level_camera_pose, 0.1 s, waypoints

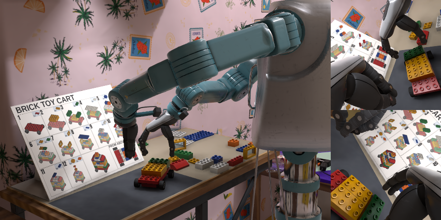R -35 491 1479, 1 100 0, -96 1 29, 75, tips 16 2 125, 24 91 126, 7 92 126. L -114 450 1355, 0 100 0, 16 0 -99, 0, tips 14 -40 125, 23 -47 125, 6 -49 125. Base. Camera 585, -1 23 97, 100 2 0
R491623620501600500404501529075t500500500i500500500m500500500 L471613589500600500516500401000t500500500i500500500m500500500 B500500500

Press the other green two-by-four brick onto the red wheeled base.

R492623619501600500404501529074 L471613589500600501516501401000t500496499i500498500m501500500
